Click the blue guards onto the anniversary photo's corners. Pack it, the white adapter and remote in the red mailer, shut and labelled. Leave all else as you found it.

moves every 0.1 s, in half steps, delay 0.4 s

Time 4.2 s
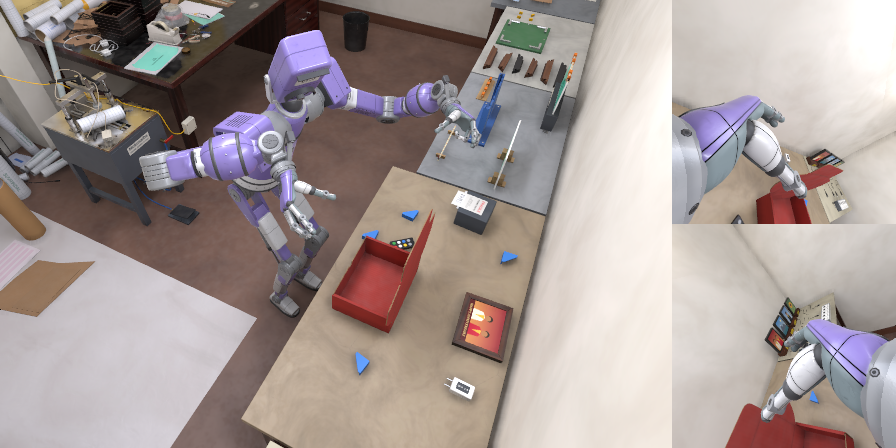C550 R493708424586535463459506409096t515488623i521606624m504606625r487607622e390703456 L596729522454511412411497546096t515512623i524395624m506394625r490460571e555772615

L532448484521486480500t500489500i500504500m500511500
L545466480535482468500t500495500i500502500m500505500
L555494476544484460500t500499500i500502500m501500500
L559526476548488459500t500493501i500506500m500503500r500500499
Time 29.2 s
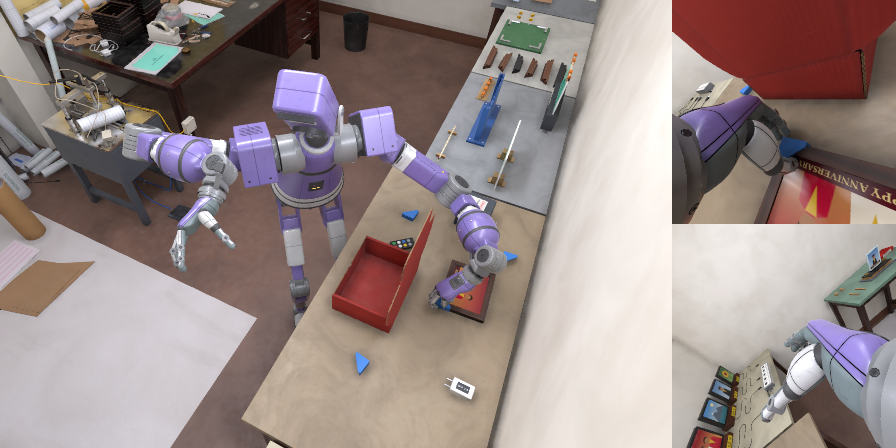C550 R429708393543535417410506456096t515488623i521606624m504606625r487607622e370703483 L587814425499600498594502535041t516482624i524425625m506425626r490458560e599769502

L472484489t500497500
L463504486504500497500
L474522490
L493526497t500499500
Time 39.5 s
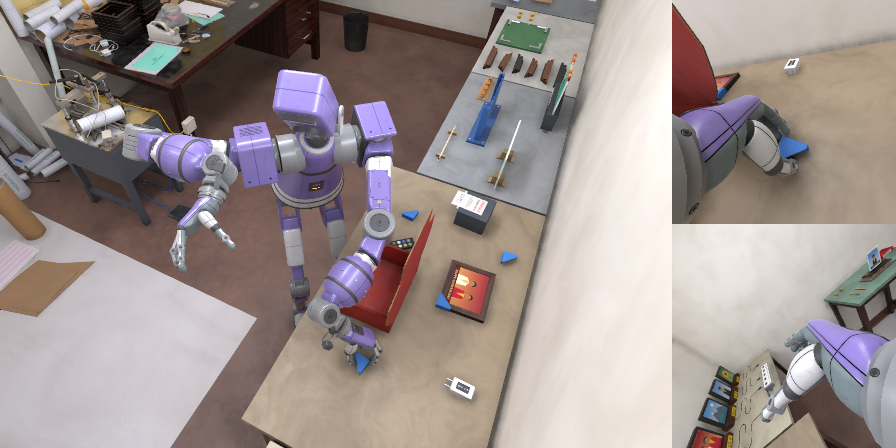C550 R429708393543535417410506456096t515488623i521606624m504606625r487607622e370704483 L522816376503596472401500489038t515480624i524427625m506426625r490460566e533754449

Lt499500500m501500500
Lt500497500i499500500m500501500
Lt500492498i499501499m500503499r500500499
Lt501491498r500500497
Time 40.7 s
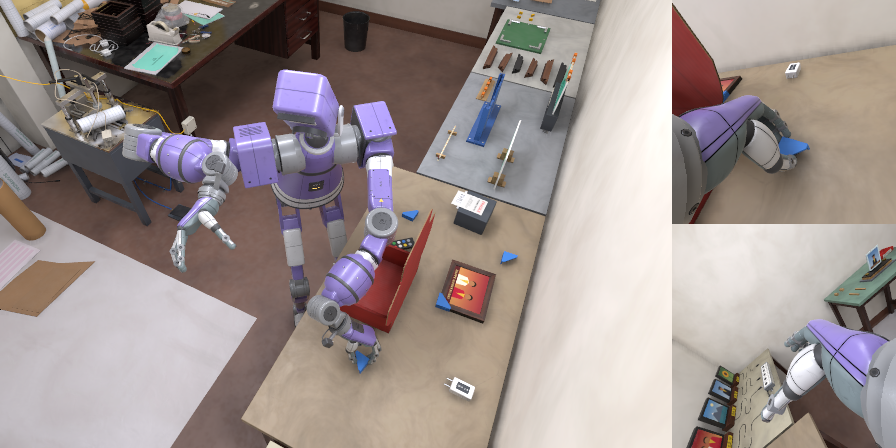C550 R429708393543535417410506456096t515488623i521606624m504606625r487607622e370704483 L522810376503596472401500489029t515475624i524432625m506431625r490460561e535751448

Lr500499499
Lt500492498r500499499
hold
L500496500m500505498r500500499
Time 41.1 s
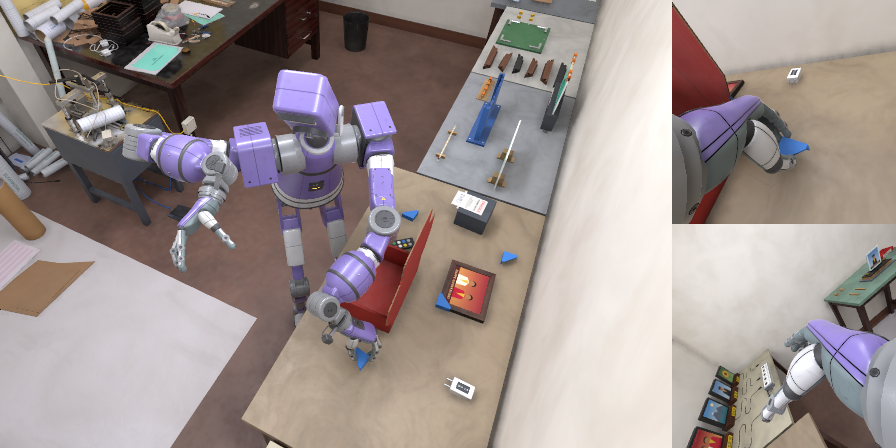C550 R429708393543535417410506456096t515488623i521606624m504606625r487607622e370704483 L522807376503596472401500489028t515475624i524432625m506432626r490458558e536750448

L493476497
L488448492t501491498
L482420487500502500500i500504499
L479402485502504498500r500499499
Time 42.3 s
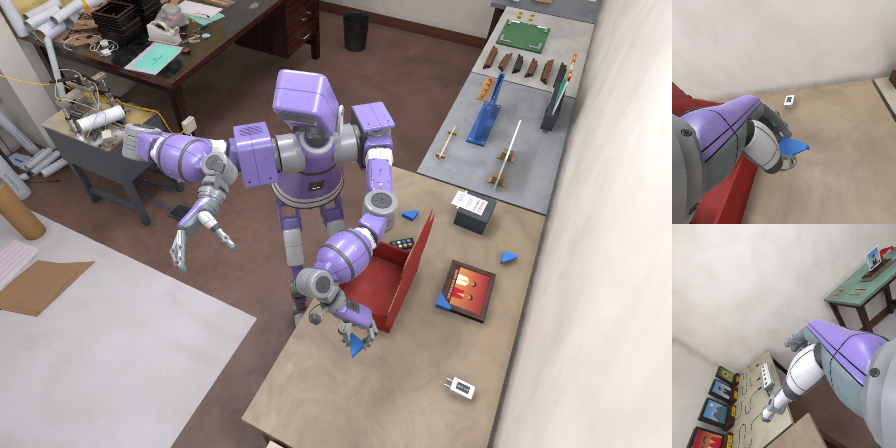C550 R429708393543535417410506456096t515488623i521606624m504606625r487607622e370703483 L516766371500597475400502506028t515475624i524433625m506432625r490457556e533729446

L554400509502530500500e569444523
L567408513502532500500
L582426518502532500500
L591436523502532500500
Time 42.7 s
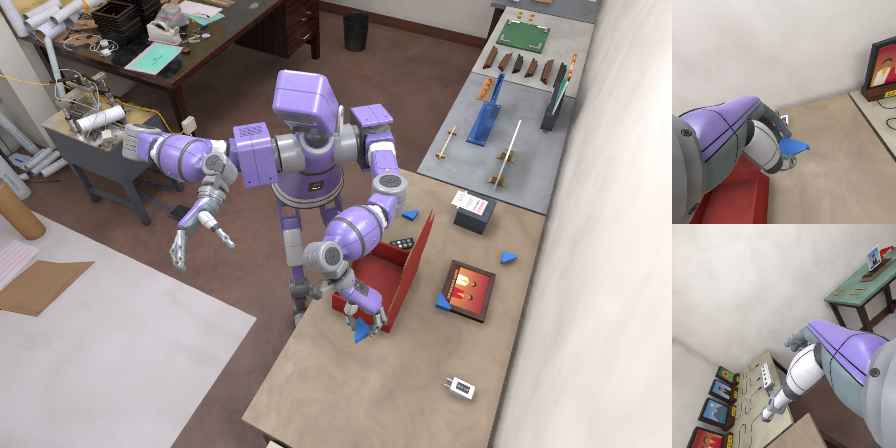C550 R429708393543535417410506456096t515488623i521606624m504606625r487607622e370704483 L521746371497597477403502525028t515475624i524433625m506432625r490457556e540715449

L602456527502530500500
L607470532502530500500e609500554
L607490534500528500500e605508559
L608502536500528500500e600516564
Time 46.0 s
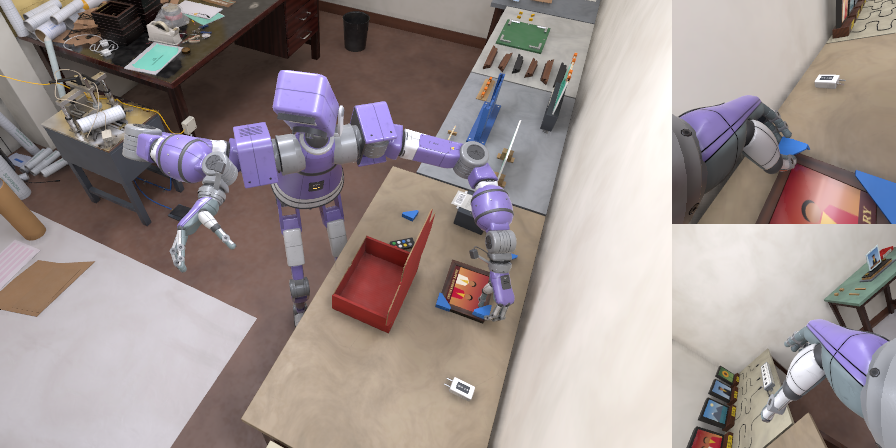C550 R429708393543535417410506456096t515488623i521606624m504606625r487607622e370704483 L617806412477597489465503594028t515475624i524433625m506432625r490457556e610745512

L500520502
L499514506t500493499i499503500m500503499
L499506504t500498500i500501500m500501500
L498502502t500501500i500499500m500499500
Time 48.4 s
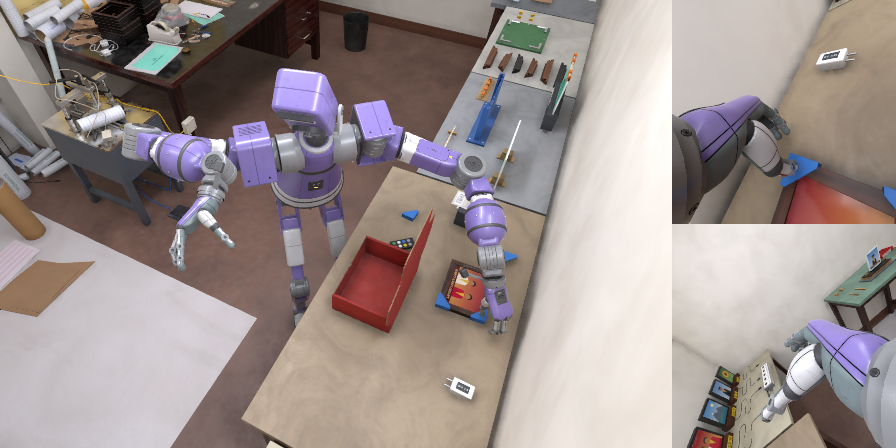C550 R428708394543535417410506456096t515488623i521606624m504606625r487607622e370703483 L619813405500600500465500594043t514483624i524425625m506425626r490460566e606747500

L503538506
L503526504
L505508503
L504486501t503498501
L504466499t502498501e508480509
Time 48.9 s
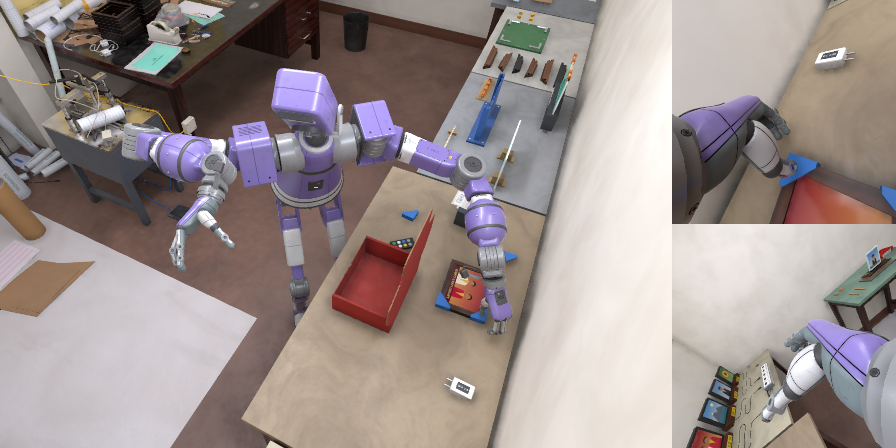C550 R428708394543535417410506456096t515488623i521606624m504606625r487607622e370703483 L618813406499600502465498594042t514482624i524425625m506425626r490460566e606747500

L502454498t500500501
L500462500t499501500
L500480500t499502499
hold
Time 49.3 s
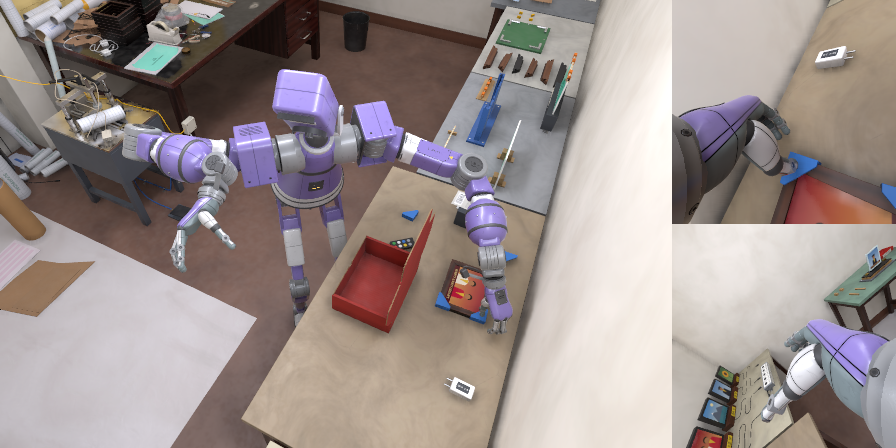C550 R429708393543535417410506456096t515488623i521606624m504606625r487607622e370704483 L619810406500600502465498594040t516480625i524425625m506425626r490460566e607745501

hold
hold
hold
Le498514502
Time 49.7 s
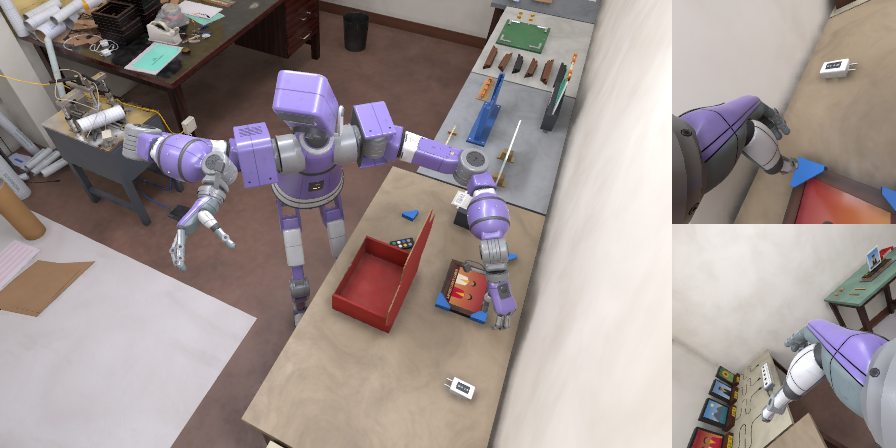C550 R429708393543535417410506456096t515488623i521606624m504606625r487607622e370704483 L619805406500600501465499594041t516481625i524425625m506425626r490460566e608743502

Le496530503
L500502500e494538503
Le494536501
Le492538503
Le490540502
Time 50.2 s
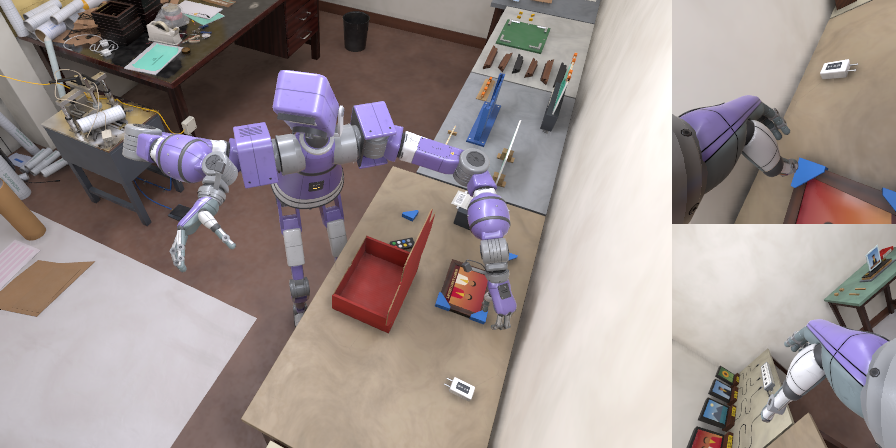C550 R429708393543535417410506456096t515488623i521606624m504606625r487607622e370703483 L619805405500600500465500594042t515482624i524425625m506425626r490460566e607746502

Le488542500
Le486542498
Le483544497
Le481544495
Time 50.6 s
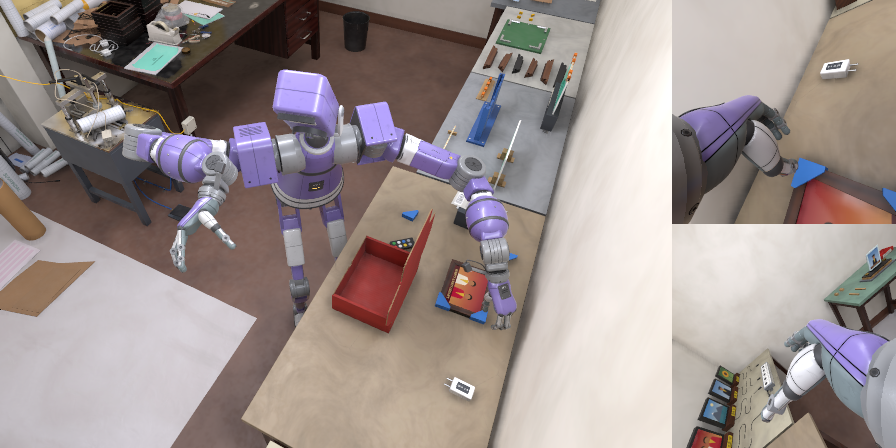C550 R429708393543535417410506456096t515488623i521606624m504606625r487607622e370703483 L619805405500600500465500594042t515482624i524425625m506425626r490460566e606754503

Le478546492
L500500498e474548488
Le471548487
Le467548483
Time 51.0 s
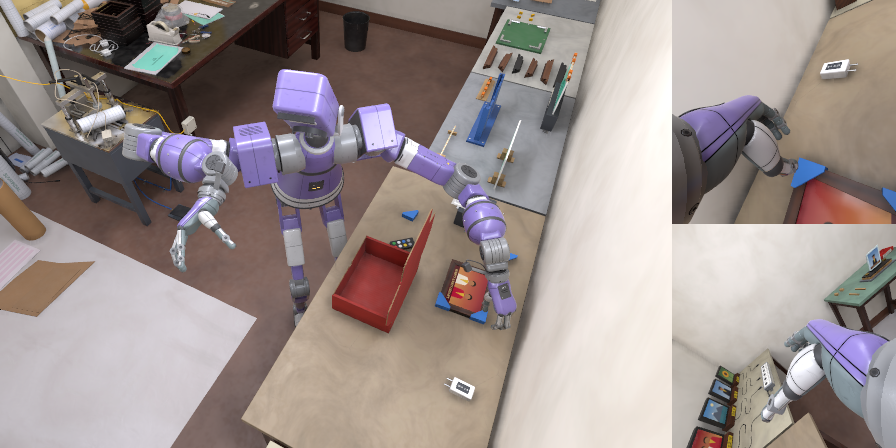C550 R429708393543535417410506456096t515488623i521606624m504606625r487607622e370703483 L619805405500600500465500594042t515482624i524425625m506425626r490460566e603762502

Le464546480
L500500500e464540480
Le478524488
hold
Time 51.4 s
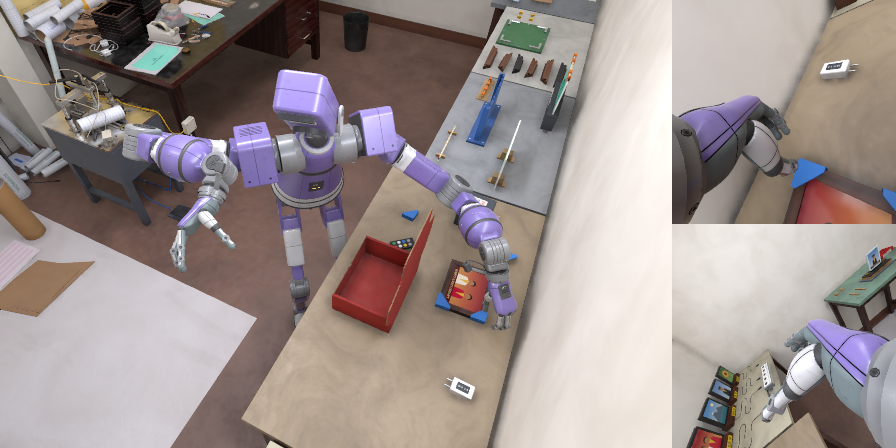C550 R429708393543535417410506456096t515488623i521606624m504606625r487607622e370704483 L619805405500600500465500594042t515482624i524425625m506425626r490460566e597772499

hold
L500500500
hold
L505496505496500499500t500501500i499499500m500499499
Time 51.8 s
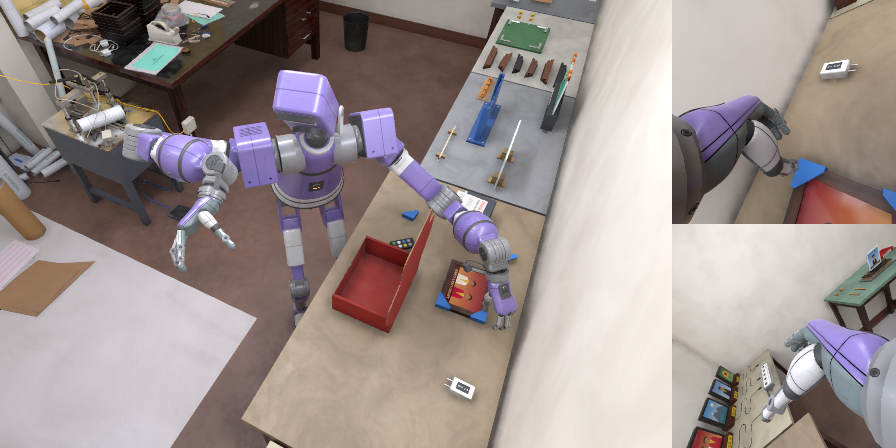C550 R429708393543535417410506456096t515488623i521606624m504606625r487607622e370704483 L619805405500600500465500594042t515482624i524425625m506425626r490460566e592777497

L518486521488500492500
L536480543481500483500i500499500m500499500
L552480566473504474500
L562484581475508472500
L564486589483512474500
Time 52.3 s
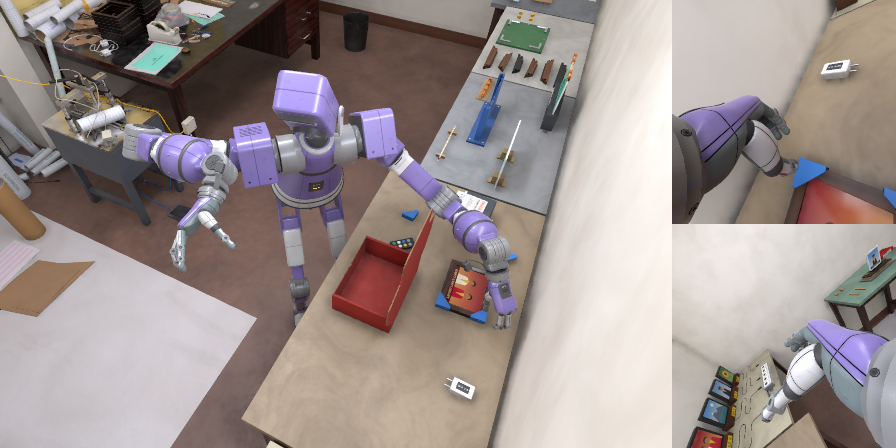C550 R429708393543535417410506456096t515488623i521606624m504606625r487607622e370704483 L621804407502600497465503594043t515482624i523424625m506424625r490460566e593778500

L561484593493514481500
L555482596502514487500
L549482599509514492500e512464579
L543484600511516494500e502472571
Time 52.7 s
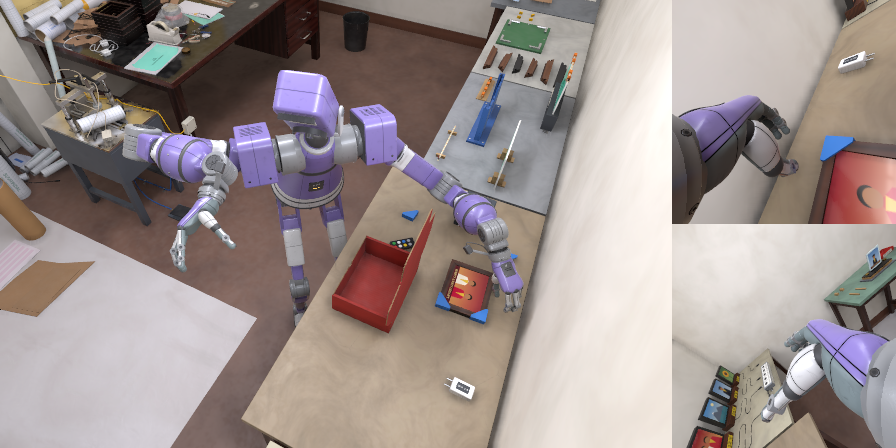C550 R429708393544535417411506456096t515488623i521606624m504606625r487607622e370704483 L635799424521596480474525593043t515482624i524424625m506423625r490460566e598779522

L538490603511516496500
L534500606514518500500
L534516604520518511500
L536534593527518526500
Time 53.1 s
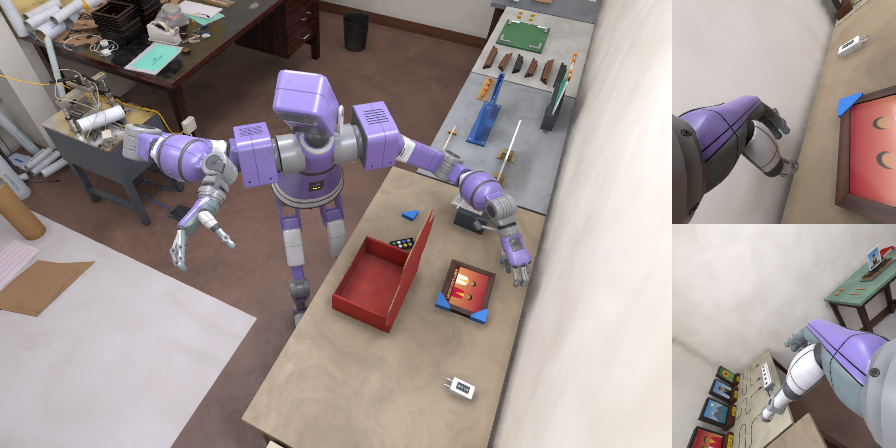C550 R429708393544535417411506456096t515488623i521606624m504606625r487607622e370704483 L643796442525595481485523596043t515482624i524424625m506423625r490460566e600772540

L533544575526516536500
L525544551520512531500
L515536530514508520500
L506520513
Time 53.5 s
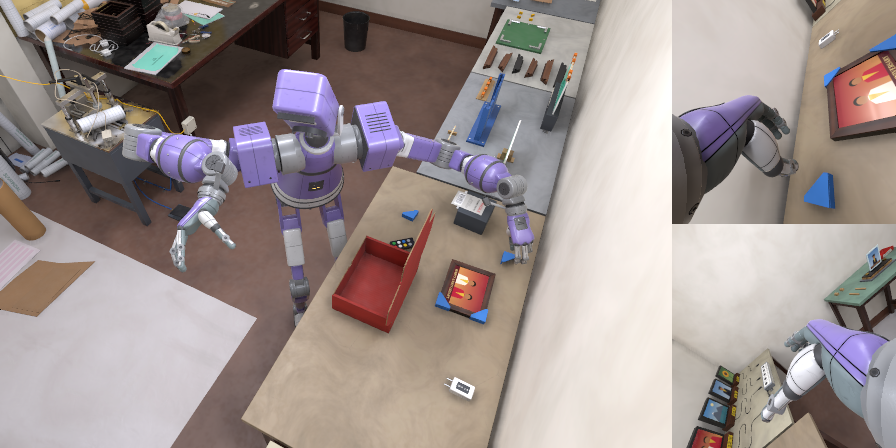C550 R429708393544535417411506456096t515488623i521606624m504606625r487607622e370704483 L650798463516598491496510599043t515482624i524424625m506423625r490460566e600767548

L501506504503500504500
hold
hold
hold
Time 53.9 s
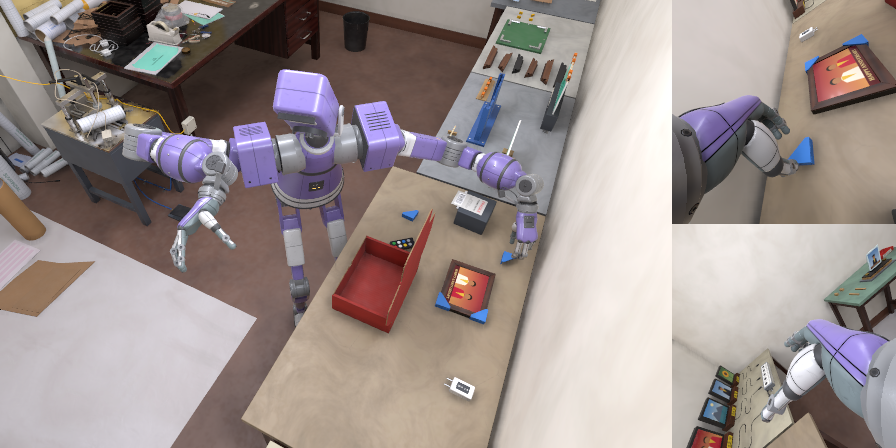C550 R429708393543535417410506456096t515488623i521606624m504606625r487607622e370703483 L653805470500600500502500600043t515482624i524424625m506424625r490460566e603763544

L498522500500500498500
L498542500
L498552500
L500542500
L500526500
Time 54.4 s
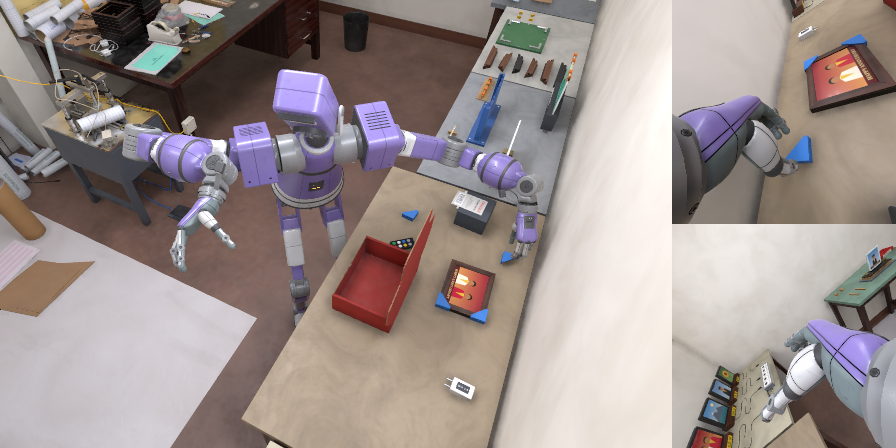C550 R429708393543535417410506456096t515488623i521606624m504606625r487607622e370703483 L653807470500600500502500600043t515482624i524424625m506423625r490460566e603764544

L500510500
hold
Lt500498500i500503500m500503500
Lt500495500i500505500m500505500
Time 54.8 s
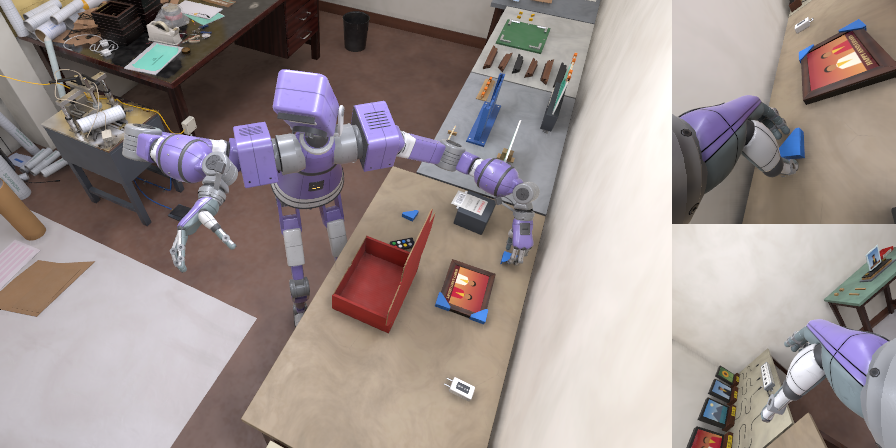C550 R429708393543535417410506456096t515488623i521606624m504606625r487607622e370703483 L653815470500600500502500600043t515482624i524424625m506424625r490460566e601767543

Li500505500m500505500
Lt500496500i500505500m500505500
Lt500497500i500505500m500505500
Lt500497500i500505500m500505500
Lt500501500i499500500m500505500
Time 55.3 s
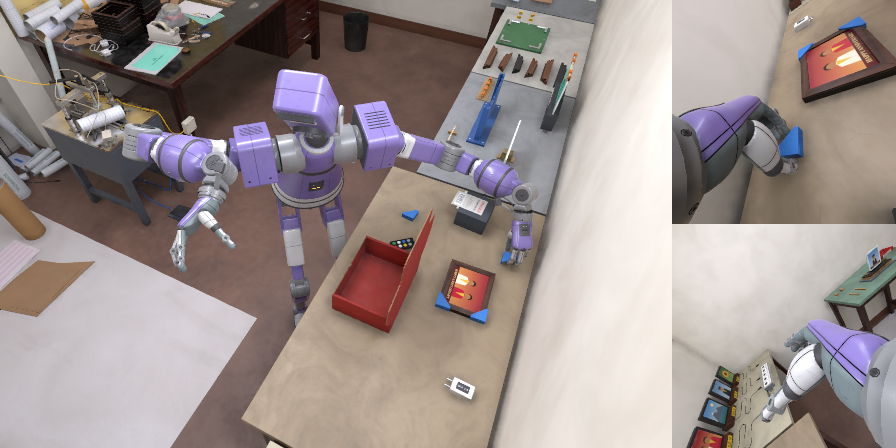C550 R429708393543535417410506456096t515488623i521606624m504606625r487607622e370703483 L653815470500600500502500600037t515479624i524427625m506427625r490460566e601767543

Lm500505500
Li500499500m500505500
Lm500505500
Lm500505500
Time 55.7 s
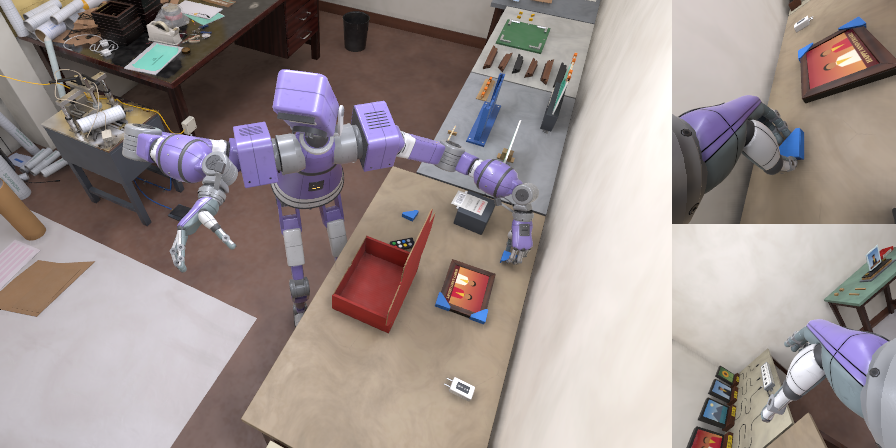C550 R429708393543535417410506456096t515488623i521606624m504606625r487607622e370703483 L653815470500600500502500600030t515478624i524431626m506433625r490460566e601767543

Lm500503500
Lt500494499i500504499m500501499
Lr500500497
L500498500m500502498
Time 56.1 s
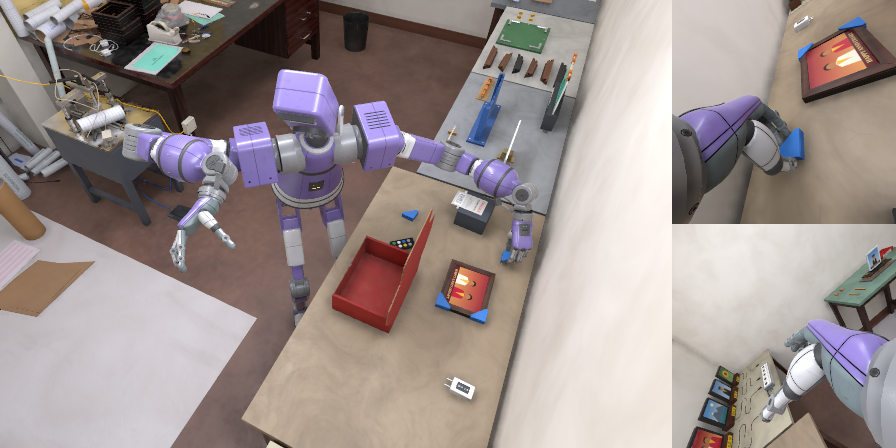C550 R429708393543535417410506456096t515488623i521606624m504606625r487607622e370703483 L653815470500600500502500600029t515479624i524430626m506440626r490460566e601767543

L500482500r500500497
L500464500t500494500i499503500m500503499r500500497
L500458500t501493499
L498464500m500503499r500499497
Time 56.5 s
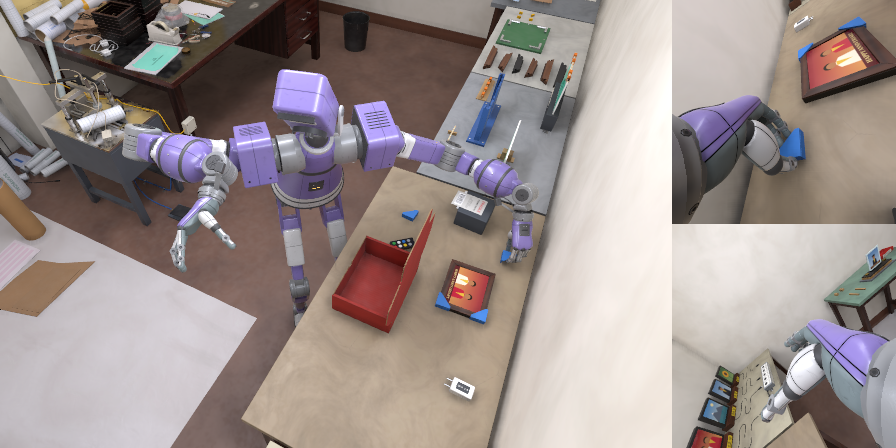C550 R429708393543535417410506456096t515488623i521606624m504606625r487607622e370703483 L653815470500600500502500600027t515478624i524432625m506439625r490460564e601767543

L500478500t501493499i500505499m500504499
Lt500493499r500499498
L500500500
Lt500492499r500499499
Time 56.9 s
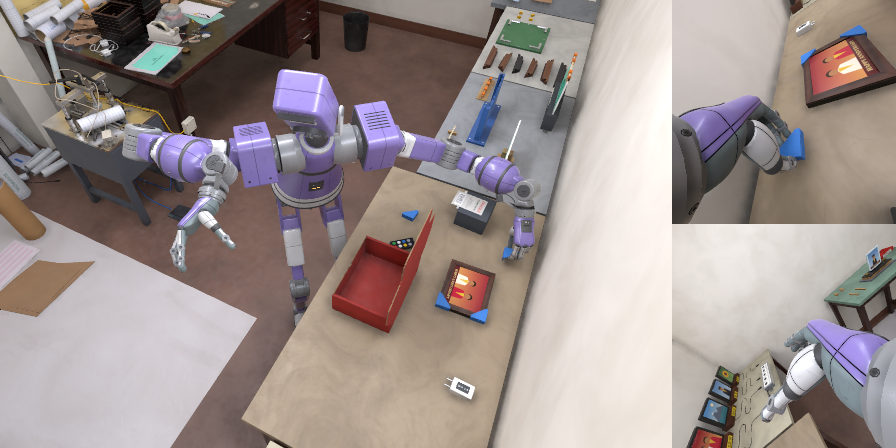C550 R429708393543535417410506456096t515488623i521606624m504606625r487607622e370703483 L653809470500600500502500600026t515477624i524432626m506440625r490459561e602765544

Li499504499
Lr500500499
L498498500t501491498m500504498r500500499
L487482498499500494500
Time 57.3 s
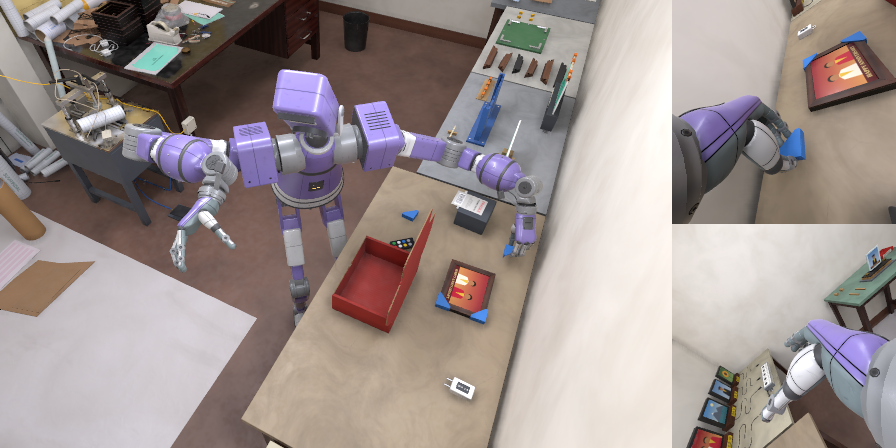C550 R429708393543535417410506456096t515488623i521606624m504606625r487607622e370703483 L653807470500600500502500600026t515477624i524433626m506440625r490458558e603764544

L469466495496500489500
L440462492494500487500
L413470489492500487500i499505499m499505499r500499499
L398480483492502491500
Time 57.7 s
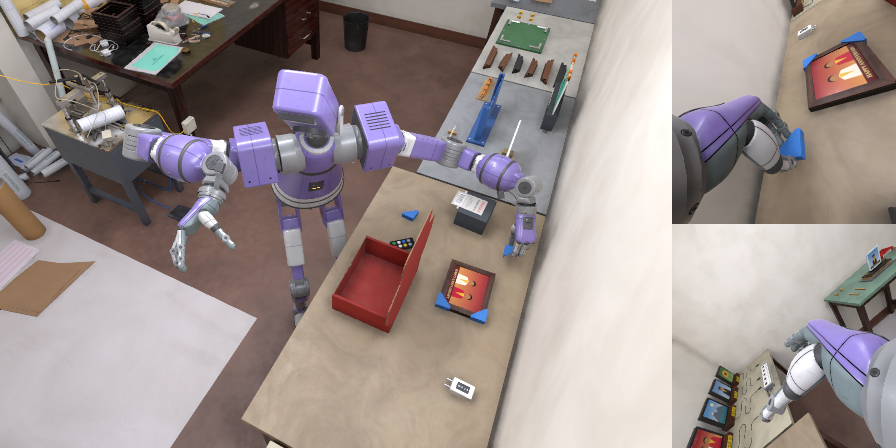C550 R429708393543535417410506456096t515488623i521606624m504606625r487607622e370703483 L652806470502600500502500600025t515477624i524433626m507440625r490458557e602764545

L393490480t501491498
L393500480498504502500i500505499m500504498
L391508480499504506500
L399516481504504511500
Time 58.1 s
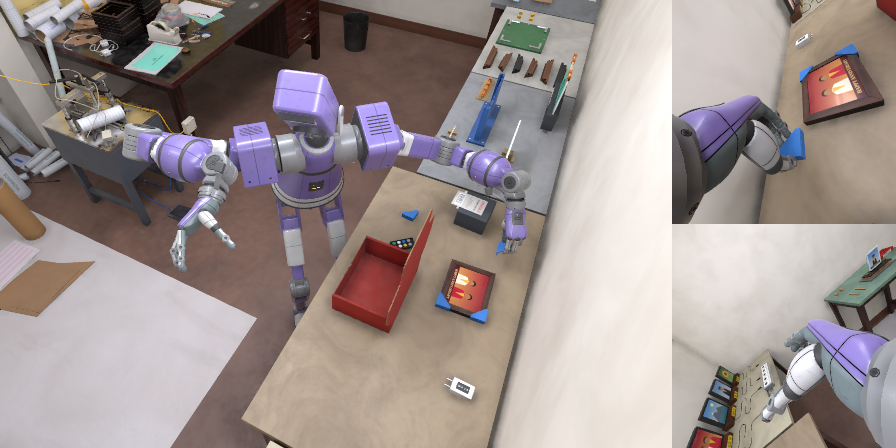C550 R429708393543535417410506456096t515488623i521606624m504606625r487607622e370703483 L639800468510599495502505600025t515477624i523433626m506440626r490457557e596771554

L410526483509502517500
L439534488511502518500
L464536492509500515500
L485524496505500507500
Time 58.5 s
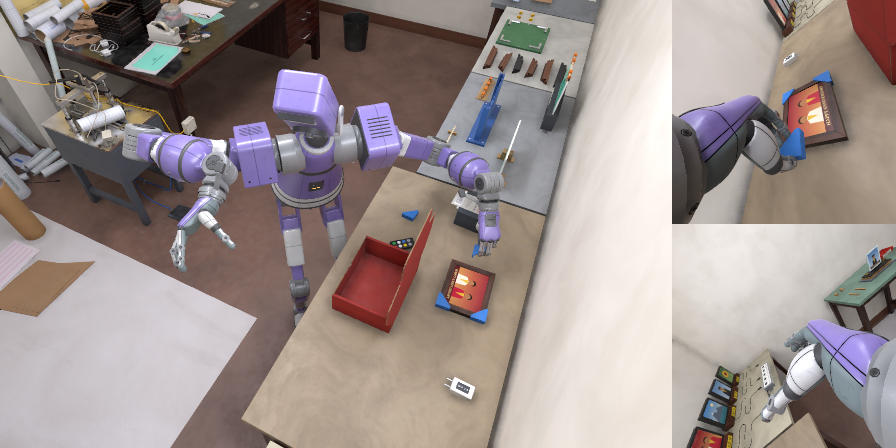C550 R429708393543535417410506456096t515488623i521606624m504606625r487607622e370703483 L618800464509599494504506600025t515477624i524433626m506441625r490457556e592775557

hold
hold
hold
hold
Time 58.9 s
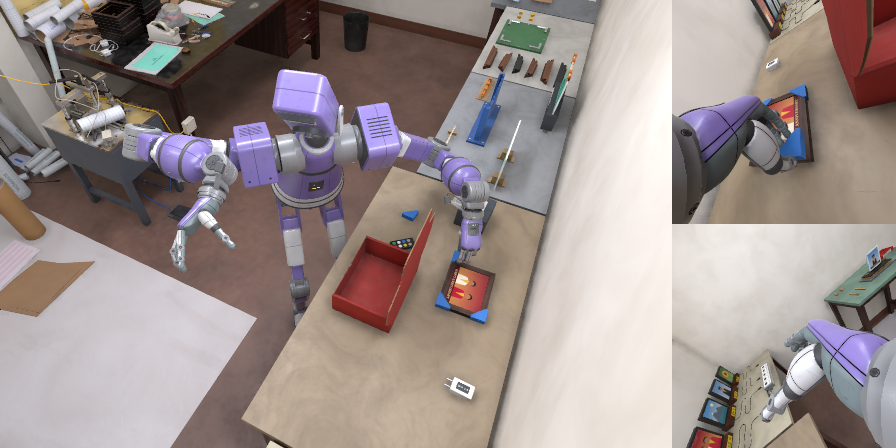C550 R429708393543535417410506456096t515488623i521606624m504606625r487607622e370703483 L606806462499600501504500600025t515477624i524433626m506441625r490457556e592775555

L502514502498502502500
L501528504
L500532502
L500526500
L502518498
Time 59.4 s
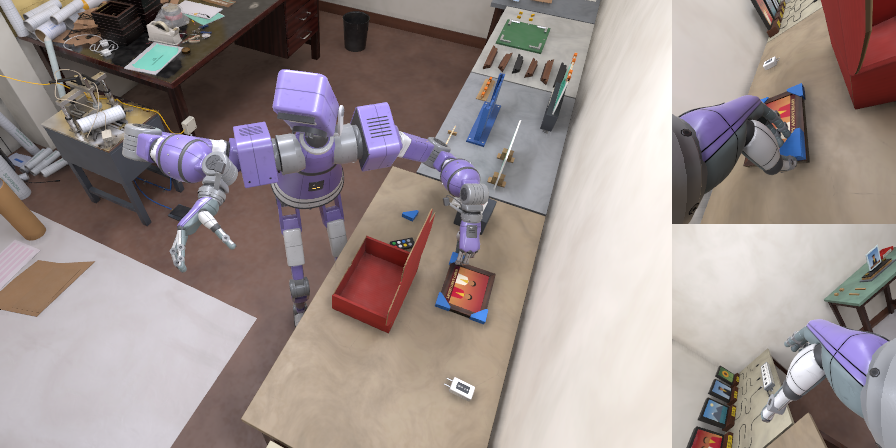C550 R429708393543535417410506456096t515488623i521606624m504606625r487607622e370703483 L606808462498600501505499600025t515477624i524433626m506441625r490457556e592776555

L503510495t501493499i499504499m500503499
Lt500498500i500501500m500501500
L500502498t500501500i500499500m500499500
Lt500501500i500498500m500498500
